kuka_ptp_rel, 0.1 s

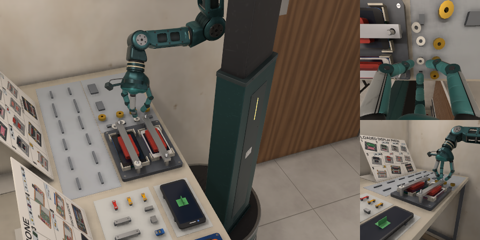R joints -59 -13 107 35 -74 118, 162 252 53, -1 0 -100, 46 -89 -1, 30, tips 0 -23 153, 20 12 152, -20 11 153. Torso joints 825. Base. Camera -661 1200 1030, 43 -64 -63, -82 -58 3

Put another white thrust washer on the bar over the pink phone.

PTP_REL {A1 0.16, A2 -0.14, A3 -0.31, A4 0.15, A5 0.30, A6 -0.43}
GRIP(29.7)
